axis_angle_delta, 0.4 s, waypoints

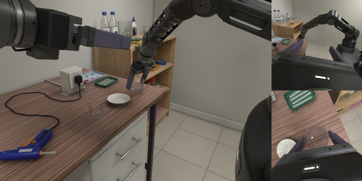R 698 -330 45, 36 -7 -93, -20 -98 0, 94. L 465 156 366, -3 -97 -23, -100 5 -5, 110. Camera 199 436 424, 50 -76 -41, -83 -55 2

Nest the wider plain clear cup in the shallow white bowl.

right position: 0.0 0.0 0.0; rotation: -0.07 0.15 -0.99 0.5; gripper: 9.1
left position: 0.0 0.0 0.0; rotation: 0.49 -0.86 -0.11 0.1
